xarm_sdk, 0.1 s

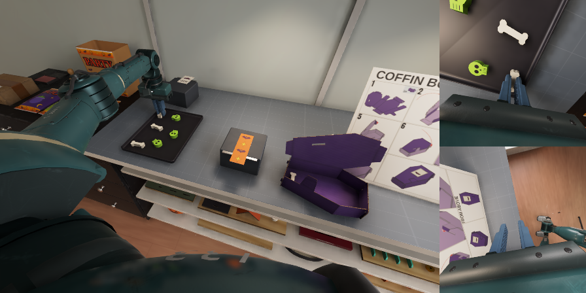R 507 -326 1013, -3 -19 -98, -97 -22 7, 24. L 530 584 859, 1 0 -100, -32 95 0, 8. Base. Head 31 45. Camera 99 43 1304, 61 37 -70, 52 -85 0
right.set_servo_cartesian([507.0, -325.5, 1013.2, 175.7, -10.5, -76.3])
right.set_gripper_position(185)
left.set_servo_cartesian([529.5, 584.2, 859.4, 179.9, 0.5, -161.1])
left.set_gripper_position(62)
base.move(0.0, 0.0, 0.0)
head.move(31.4, 44.6)

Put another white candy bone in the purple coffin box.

right.set_servo_cartesian([506.6, -325.5, 1013.2, 175.7, -10.5, -76.3])
left.set_servo_cartesian([522.2, 555.6, 898.8, 179.9, 0.6, -161.2])
left.set_gripper_position(43)
base.move(-0.1, 0.1, 0.0)
